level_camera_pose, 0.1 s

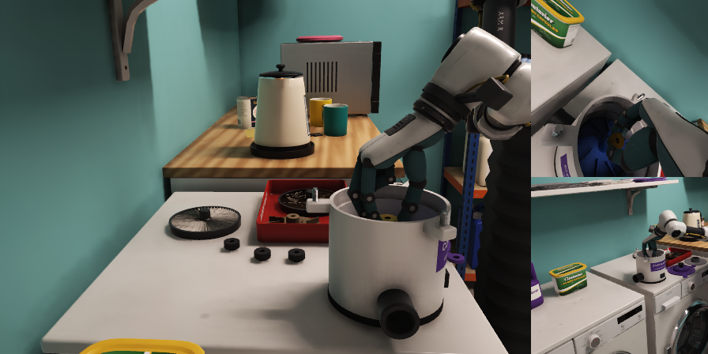R 157 230 581, 0 100 -1, -100 0 3, 20, tips 17 28 125, 24 61 126, 7 64 126, -10 43 56, -22 42 51. Base. Camera 354, -1 28 96, 100 3 0
R539558395500600499400500503020t500500500i500500500m500500500r500500500l500500500 B500500500

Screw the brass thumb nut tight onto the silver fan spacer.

R539558396500600500411500545005t499514496i498490497m500493497
